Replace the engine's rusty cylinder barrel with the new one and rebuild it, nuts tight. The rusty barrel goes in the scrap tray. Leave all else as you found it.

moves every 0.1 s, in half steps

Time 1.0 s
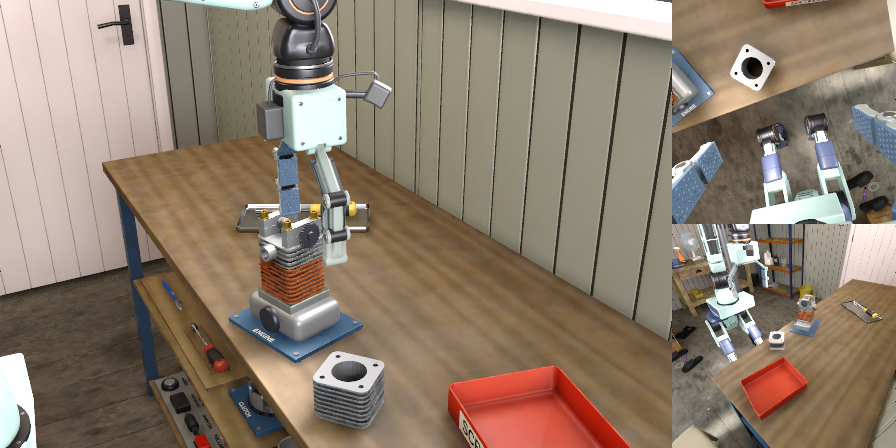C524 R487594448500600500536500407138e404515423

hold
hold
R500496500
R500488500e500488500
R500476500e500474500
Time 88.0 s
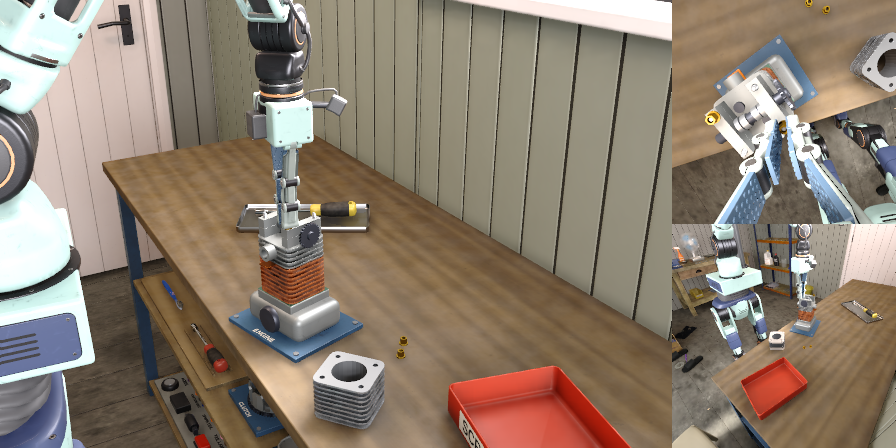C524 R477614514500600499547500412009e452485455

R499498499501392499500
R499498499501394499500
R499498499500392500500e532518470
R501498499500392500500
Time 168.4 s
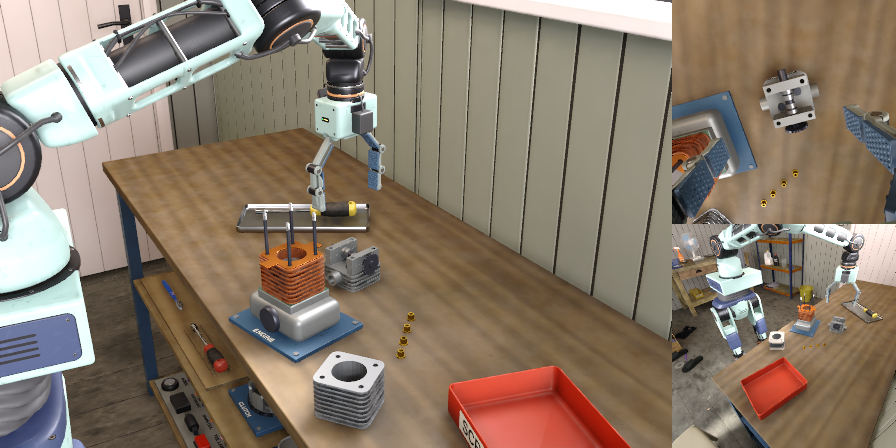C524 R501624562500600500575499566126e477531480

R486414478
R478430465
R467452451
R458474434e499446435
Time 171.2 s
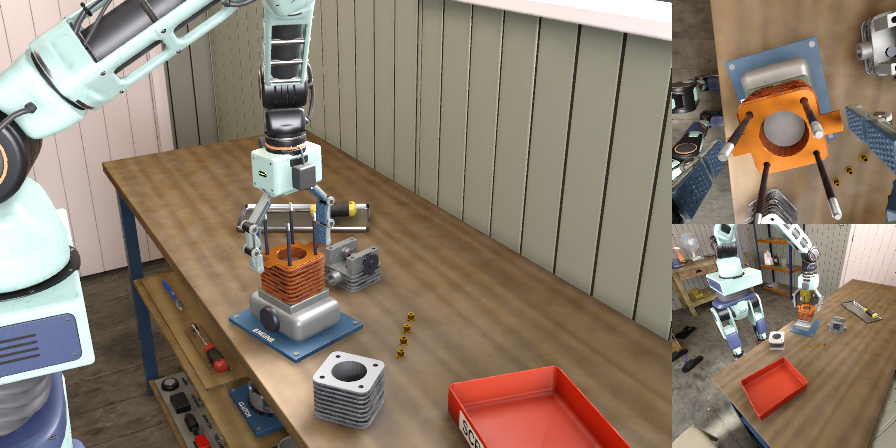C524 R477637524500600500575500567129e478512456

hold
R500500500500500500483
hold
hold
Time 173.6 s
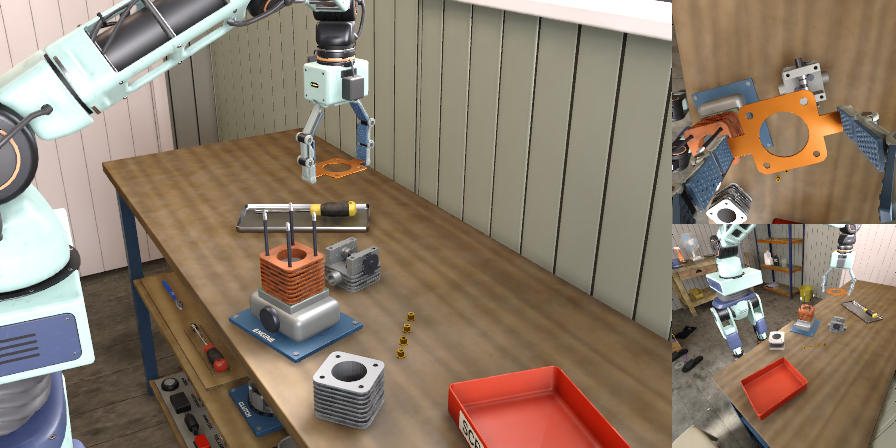C524 R498613557499600499575502566115e476520473

R528578541
R519594527
R514602520
R512602517
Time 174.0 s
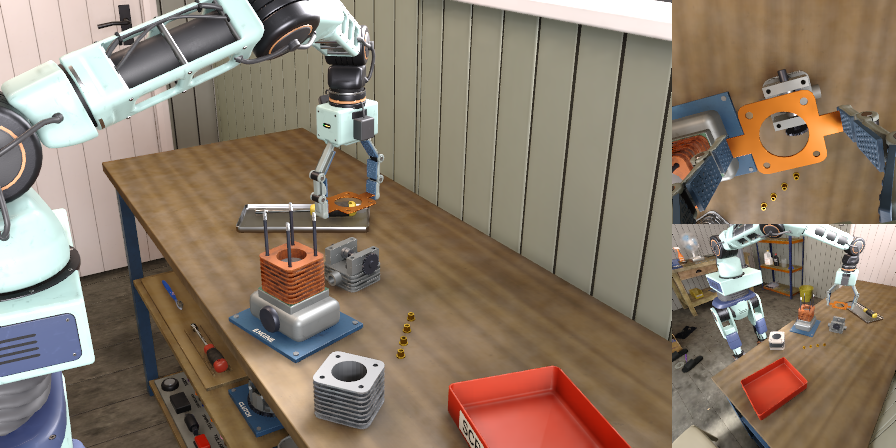C524 R502633562499600499575501567115e477534483

R507590513e505560518
R504574510
R504550504
R501530501501498499500
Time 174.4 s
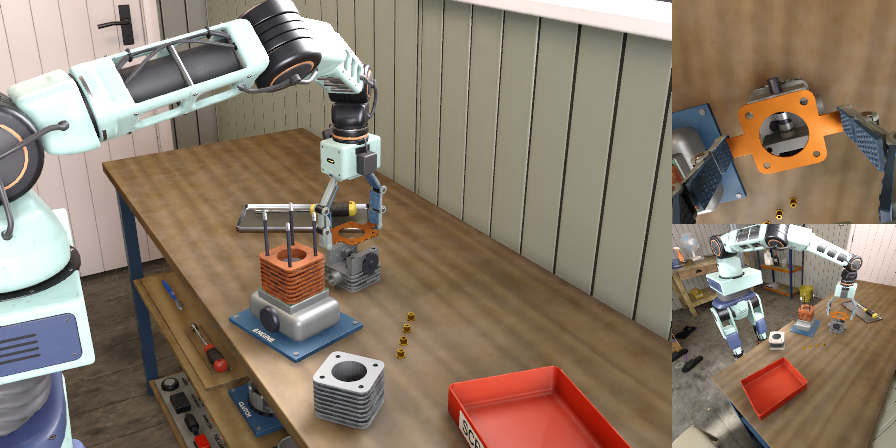C524 R503647564500600500575500567115e478546487

R500512500
hold
hold
R500504500
R500508500
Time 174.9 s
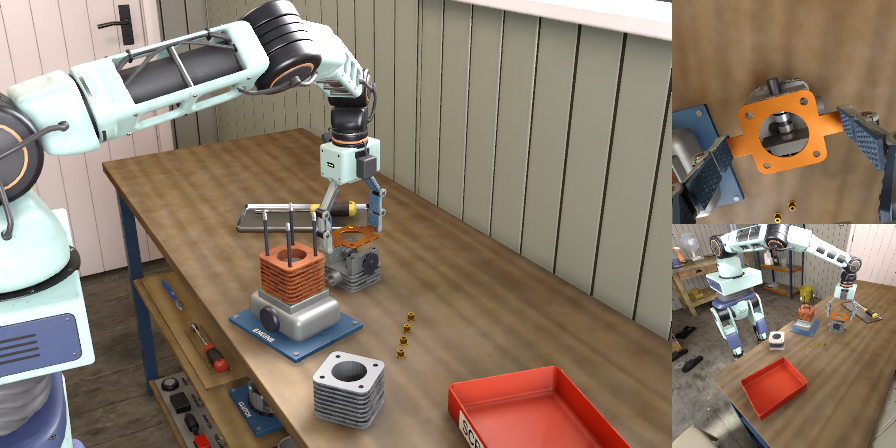C524 R503648564500600500574500567115e478546487

R500514500
R500518500
R500518500
R500516500
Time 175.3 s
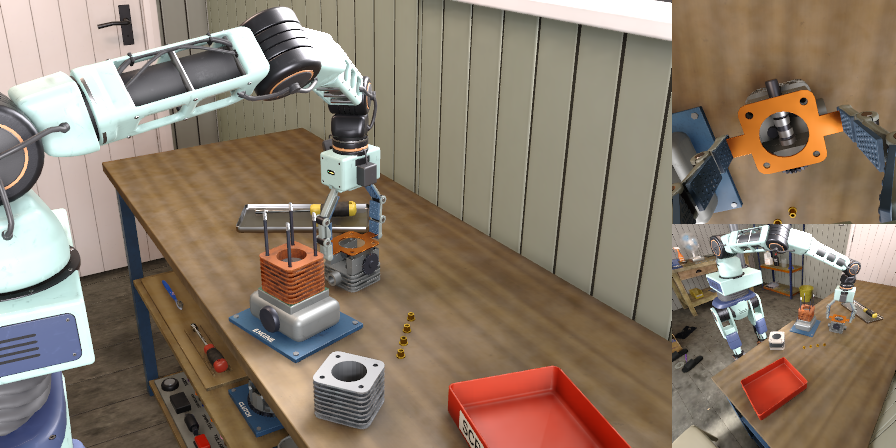C524 R503652564500600500574500567115e477549487

R500512497
R500506497500500500513
R500502500500502500500
hold
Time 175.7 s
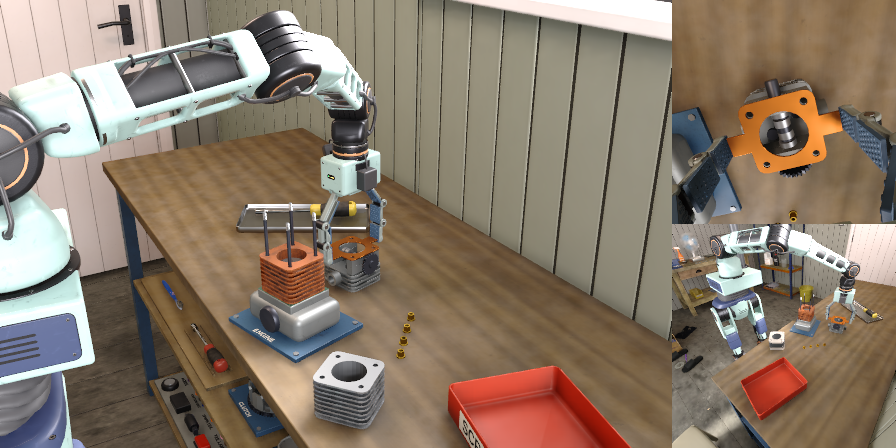C524 R503654564500600500574500567122e477550488

hold
hold
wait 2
R500490500
R501476499
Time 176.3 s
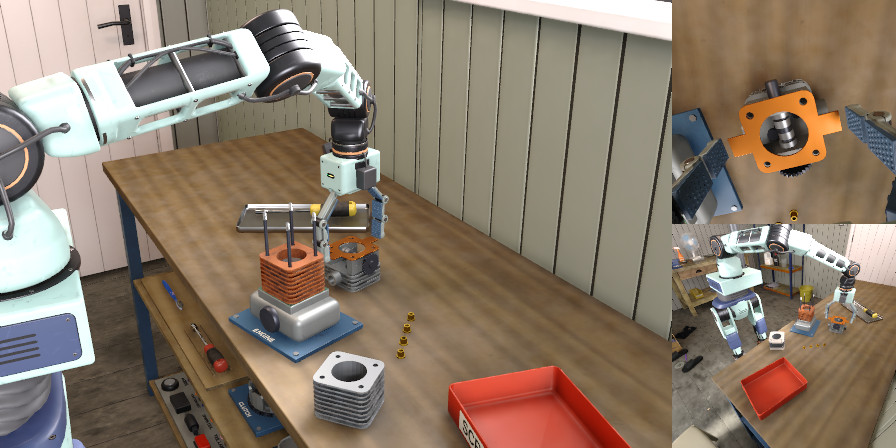C524 R503652564500600500575500567128e477549488

R499452496
R494434492500500500497
R491414489e504444476
R490402485499500501495e501440470
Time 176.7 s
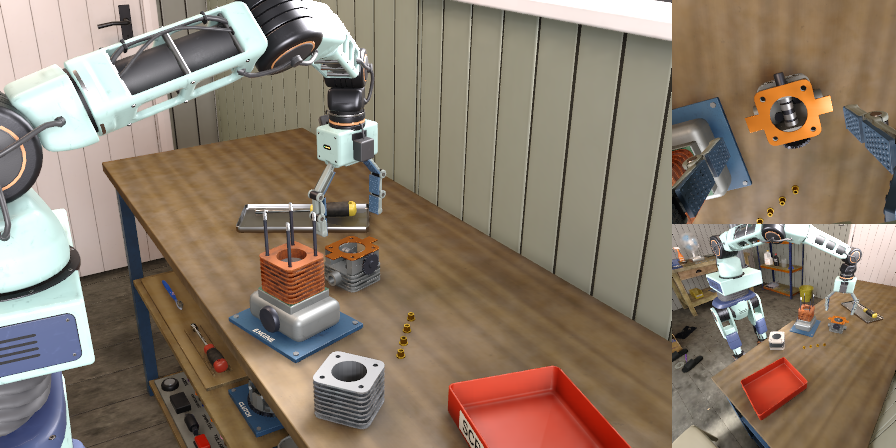C524 R502637562501600500575499567124e478539484

R490398482e498438470
R486398480
R483406475
R480420466500500500494
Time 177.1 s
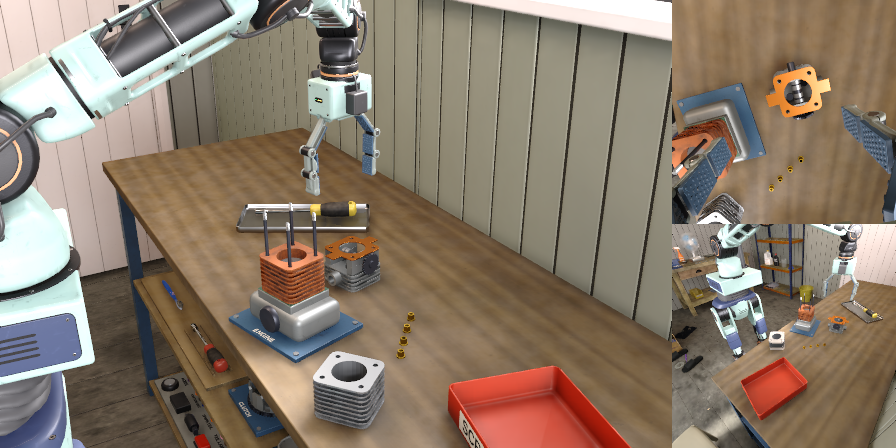C524 R499616557501600500575499567121e477525476

R470442454
R459462438499500501494
R451480424e495448434
R445494419499500501496e492450428
